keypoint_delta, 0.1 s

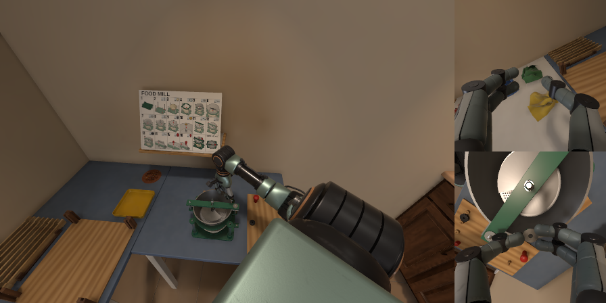R -18 681 497, -2 100 -1, -61 0 79, 12, tips 0 -16 130, 12 13 130, -12 14 131. L -584 532 -57, -91 34 23, 36 39 85, 32, tips 0 25 145, 12 -24 147, -12 -24 147. Base. Head -48 40. Camera 896, 0 64 77, 100 0 0

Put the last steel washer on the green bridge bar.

R450482490493500510508500490t500503498i500499499m500497499 L500500500502502504498499496t500501500i500500500m500499500 B500500500
